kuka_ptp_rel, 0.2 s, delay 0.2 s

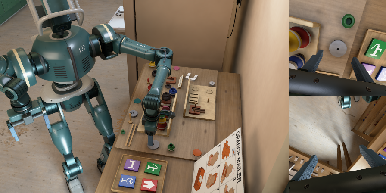R joints -22 135 29 113 -52 75 -143, 392 -278 261, 0 0 -100, 0 100 0, 110. L joints 85 36 -91 83 -93 86 93, 529 186 78, 0 0 -100, 71 -71 0, 75. Torso joints 356. Base. Camera 1287 -308 1088, -65 39 -65, 53 85 -2

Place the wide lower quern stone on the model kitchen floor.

L: PTP_REL {A1 -0.13, A2 -0.12, A3 -0.06, A4 -0.20, A5 -0.07, A6 -0.15, A7 -0.06}
